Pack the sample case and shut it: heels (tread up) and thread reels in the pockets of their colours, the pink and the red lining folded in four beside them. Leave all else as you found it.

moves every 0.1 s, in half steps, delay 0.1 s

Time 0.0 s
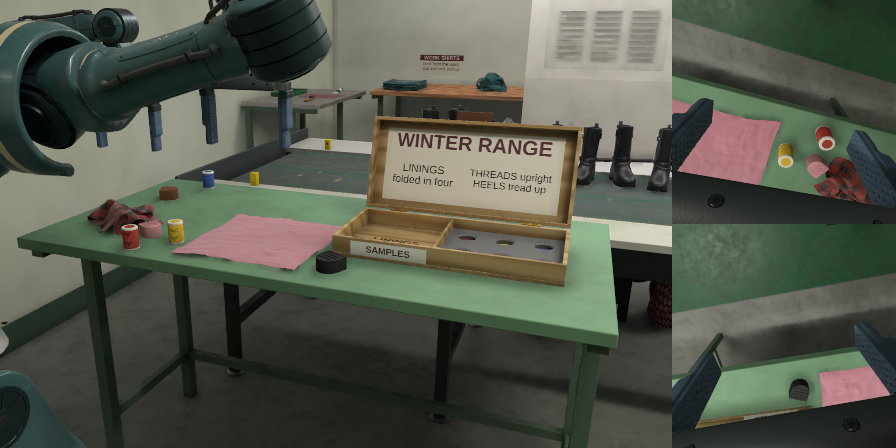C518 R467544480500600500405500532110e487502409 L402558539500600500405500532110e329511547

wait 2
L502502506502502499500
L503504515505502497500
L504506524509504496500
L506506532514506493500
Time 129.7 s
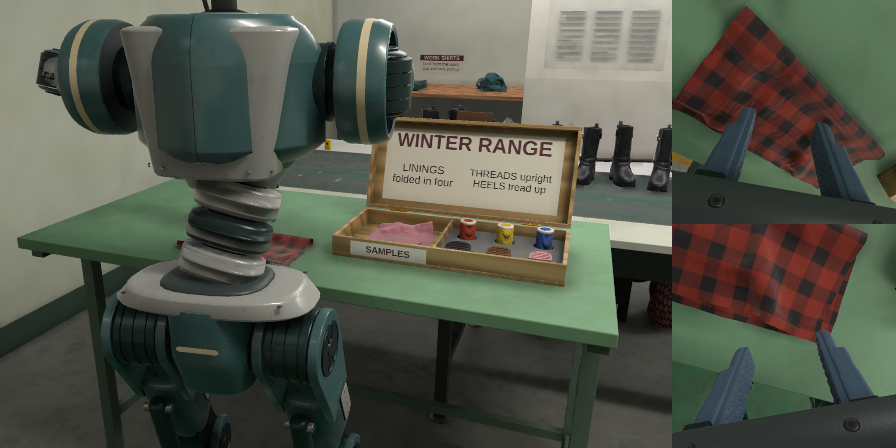C518 R459601559511596526599487508052e522520560 L434601601515598486598487513051e362525570

R429504535515554516500 L572508493494560516500
R430506539514546514500e432518495 L572506486495554515500
R443504533511534509500 L559506485498540511500
R458504523509522506500 L540506488500526507500
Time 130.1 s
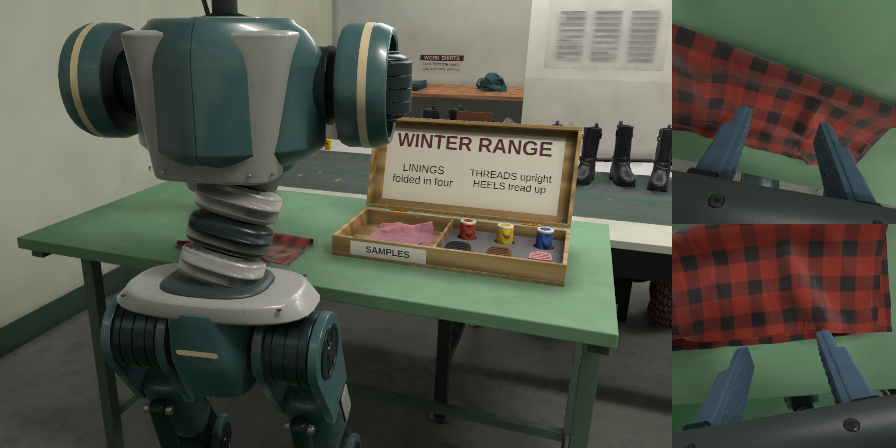C518 R445602567513594531595497470052e509526560 L449602599496598478596497472052e384526580

R477502513505510504500 L521502496501514504500
hold
R498500501500500500500
hold
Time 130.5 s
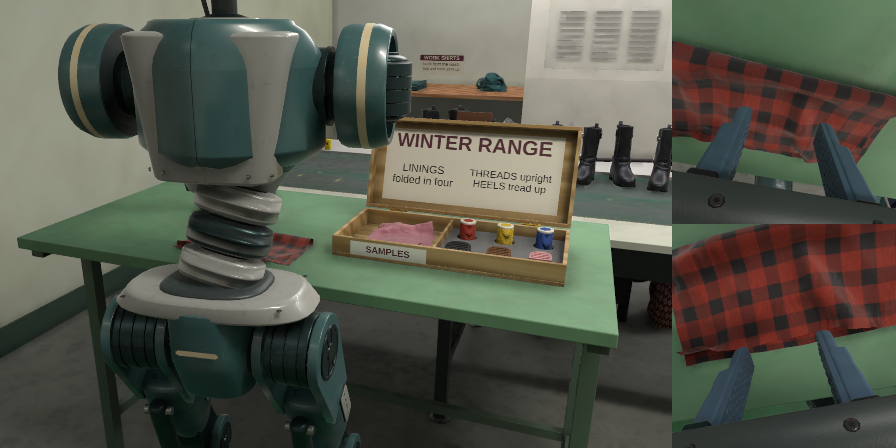C518 R441602569513593533593500463052e503527559 L453603598492597479593500463052e392526582

R500500500500500500504 L499502498500500500504
R501506502 L499506498
R503514505 L498516497
R503530512 L498530494
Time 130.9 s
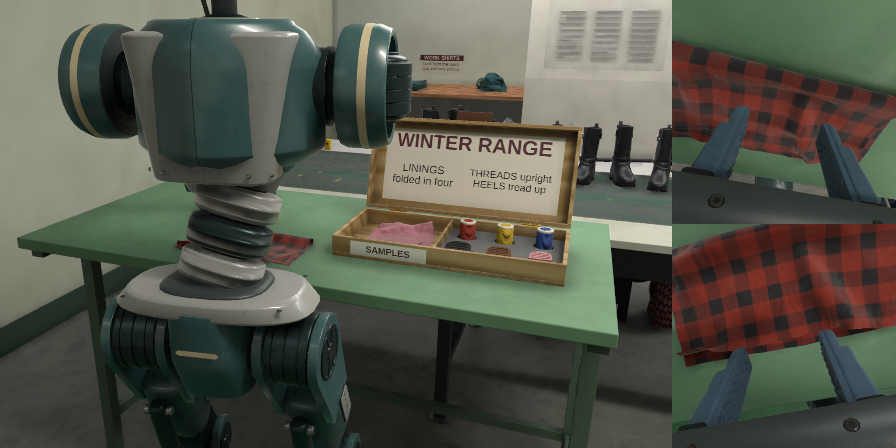C518 R441603569513593533593500463056e503527559 L453603598492597479593500463056e392526582

R505546518500502500500 L496546491500502500500
R505556518e499544496 L496558491
R505560516e507560493 L496562491
R504556509e506558491 L497556495
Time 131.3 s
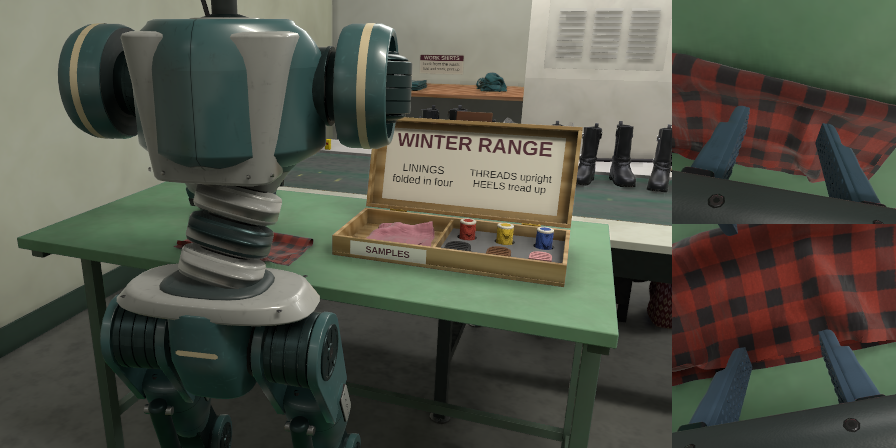C518 R442613573514593533593500462056e503533558 L452614596491597479593500462056e392531582

R502548503e505554489 L498550497
R500534500e503540491 L499536498
R501522502500502500500 L500524500
R501512502 L502512499
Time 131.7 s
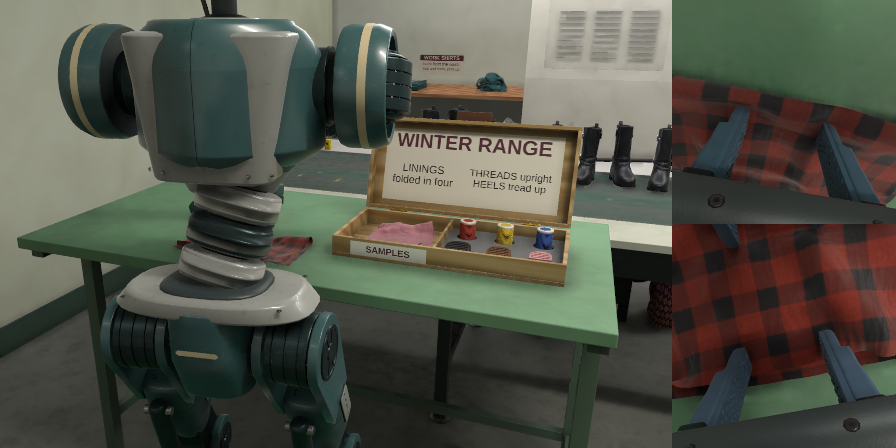C518 R442622574514593533593500462057e504545556 L452623596491597479593500462056e394537581

R500506500500500500497
R500506500500500500490
R500506500500500500490 L500510500499500498490
R501506502500500500490 L500510500499500498490
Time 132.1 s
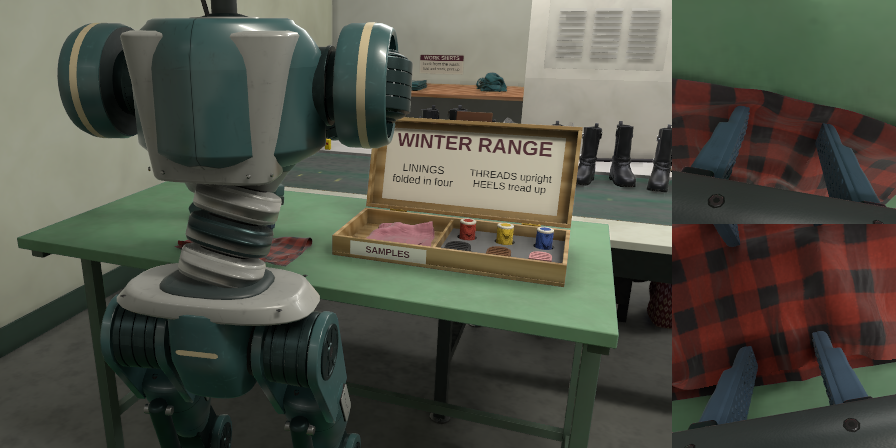C518 R442622574514593534592500462044e504545556 L452623596491598480592500462054e394537581

R501506502498500501490 L499510498499500498490
R501506502498500501490 L499510498498500501490
R503506501500500500490 L499510498498500501490
R502506499500500500490 L499510498499500498490
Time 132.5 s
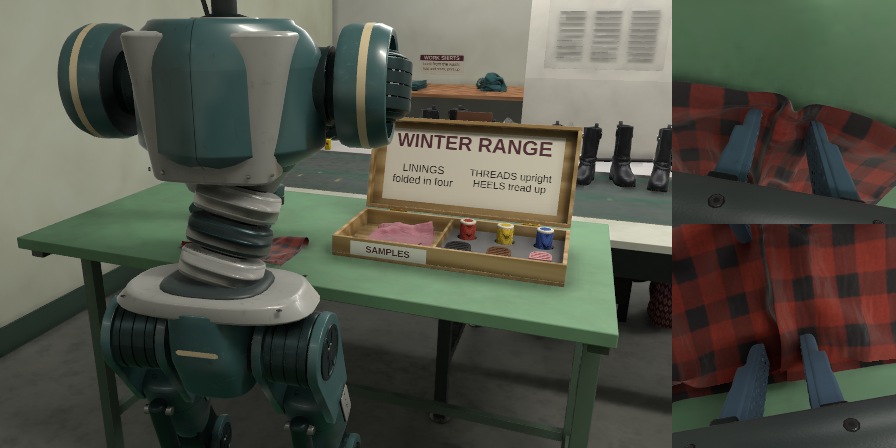C518 R442622574513593533592500462025e504545556 L452623596491597480592501462035e394537581

R500506500499500498490 L497510499499500498490
R501506502497500499491 L497510499498500501490
R501506502498500501492 L499510498498500501490
R500506500 L499510498500500500491
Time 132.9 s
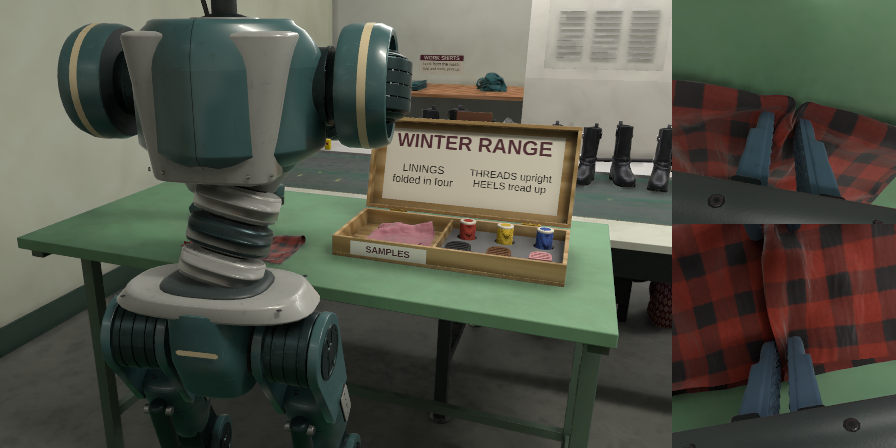C518 R442622574514593533592500462005e504545556 L452623596491597480592501462016e394537581

L497510499499500498492
L497510499
hold
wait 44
R502492499498498501500 L499494498498496501500
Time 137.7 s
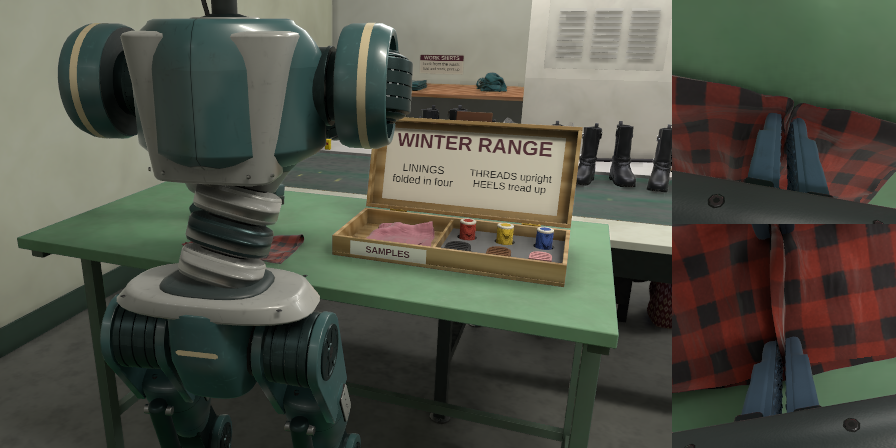C518 R442622574514593533592500462005e504545556 L452623596492598479592500462007e394537581

R506474498496494501500 L499476498497494502500
R515444497494490502495 L503442498495490503495
R522420493492484503500 L507416493494486502500
R529408493492480503500 L512404492494480502500
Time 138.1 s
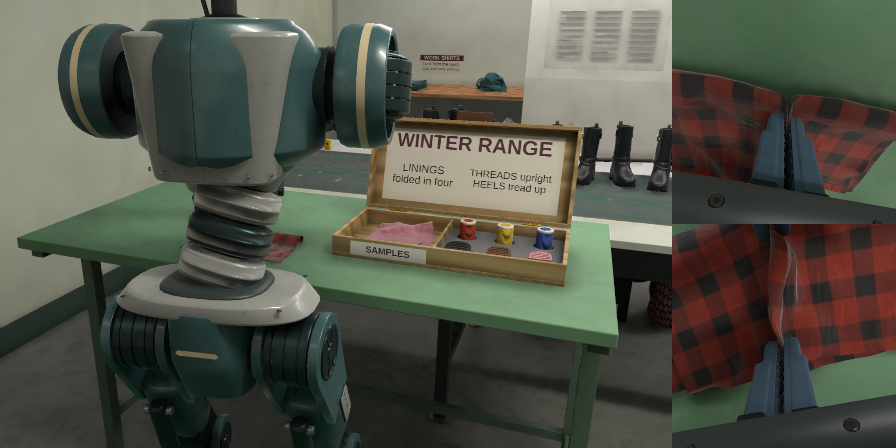C518 R445612573510595531595500469003e511539559 L453612595492597476595500468003e392532582

R537410490489476502500 L516406487492474503500
R555426485491466504500 L527422480492466506500
R573442480491454504500 L539438472490458507500
R590456477491446504500 L551454464490450507500
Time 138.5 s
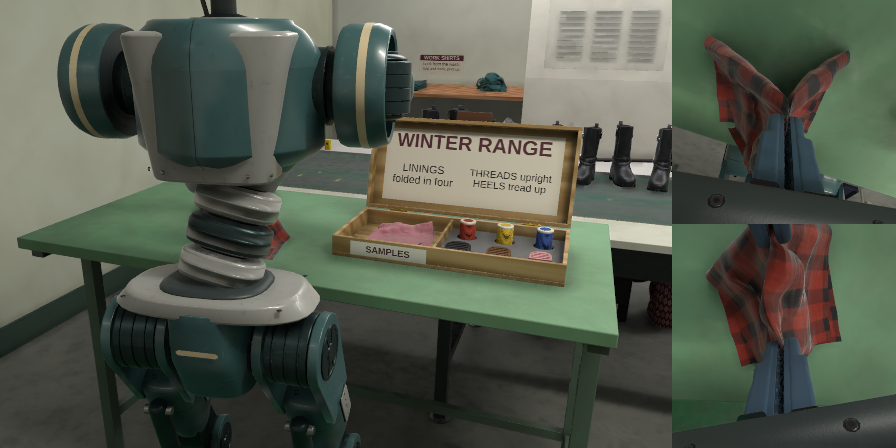C518 R454597570502596527599502488003e523530560 L457597592495595470599501488003e391526582

R599464476489442505500 L556462461492444506500
R602468473488438503500 L559464459492442506500
R603470471489438502500 L559464459491442504500
R603470471488440500500 L557466460489444502500e514478500
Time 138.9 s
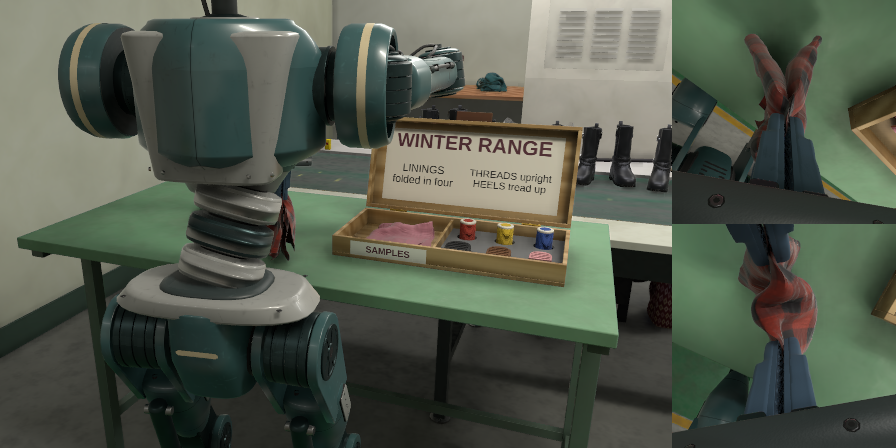C518 R474588564488598517595506530003e550524553 L469588583505593464596506527003e395523583

R604470472490440499500 L559468459491444501500e514476500
R604478469492444498500e593482415 L565476453494446502500e519480500
R606488464496448498500 L569486445497448499500e524484501
R602498462502454496500 L576496440503452498500e534484501
